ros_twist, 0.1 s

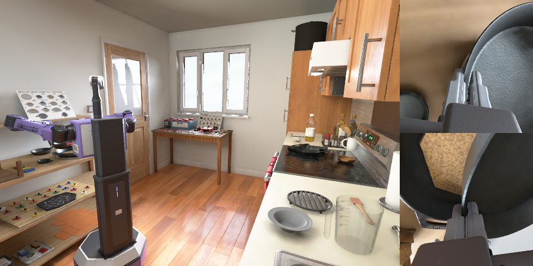R 572 -52 134, 49 14 -86, 32 89 33, 6. L 622 185 134, 47 -22 -86, -8 -98 20, 9. Base. Camera -1546 620 574, 68 -71 -19, -73 -69 0

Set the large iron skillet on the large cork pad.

right_twist: {linear: {x: -0.001, y: 0.001, z: 0.004}, angular: {x: 0.00, y: 0.00, z: 0.00}}
right_gripper: {position: 0.000}
left_twist: {linear: {x: -0.001, y: 0.003, z: 0.004}, angular: {x: 0.00, y: 0.00, z: 0.00}}
left_gripper: {position: 0.000}
cmd_vel: {linear: {x: -0.065, y: 0.001}, angular: {z: -0.22}}
